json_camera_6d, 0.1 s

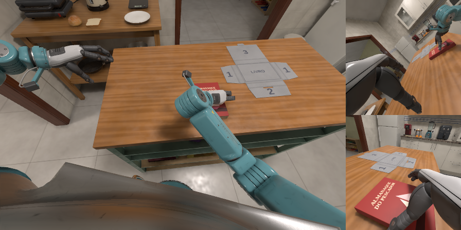R 148 -73 541, -2 -9 100, 100 -7 1, 96, tips 15 -34 109, 21 127 109, 4 127 111. L -266 -164 478, 48 21 85, -74 62 27, 96, tips 15 12 123, 21 -106 124, 4 -106 125. Base. Camera 462, 0 -51 -86
{"right": {"position": [0.148, -0.073, 0.541], "rotation": [-0.071, -0.994, -0.088, 0.997, -0.072, 0.014], "gripper": 0.096, "thumb": [0.015, -0.034, 0.109], "index": [0.021, 0.127, 0.109], "middle": [0.004, 0.127, 0.111]}, "left": {"position": [-0.266, -0.164, 0.478], "rotation": [0.473, 0.758, -0.449, -0.739, 0.619, 0.265], "gripper": 0.096, "thumb": [0.015, 0.012, 0.123], "index": [0.021, -0.106, 0.124], "middle": [0.004, -0.106, 0.125]}, "base": [0.000, 0.000, 0.000]}

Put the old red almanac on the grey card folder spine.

{"right": {"position": [0.148, -0.068, 0.558], "rotation": [-0.071, -0.994, -0.089, 0.997, -0.073, 0.014], "gripper": 0.096, "thumb": [0.015, -0.034, 0.109], "index": [0.021, 0.127, 0.109], "middle": [0.004, 0.127, 0.111]}, "left": {"position": [-0.266, -0.164, 0.478], "rotation": [0.473, 0.758, -0.449, -0.740, 0.618, 0.265], "gripper": 0.096, "thumb": [0.015, 0.012, 0.123], "index": [0.021, -0.106, 0.124], "middle": [0.004, -0.106, 0.125]}, "base": [0.000, 0.000, 0.000]}
